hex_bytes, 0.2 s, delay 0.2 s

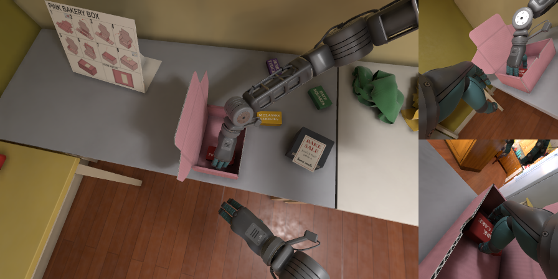R -15 739 178, -26 96 6, -21 0 -98, 52, tips 15 13 124, 21 79 125, 4 80 125, -12 80 121. L 30 613 -22, -29 93 23, 70 37 -61, 49, tips 15 -15 124, 21 -79 125, 4 -79 125, -13 -79 122. Base. Camera 1545, -8 95 31, 100 9 0

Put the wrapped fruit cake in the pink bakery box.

8008008008008008004ED80078580180187B8008008798017FF8778018008008008008008007E1800800800800800800800800800800800800800800800
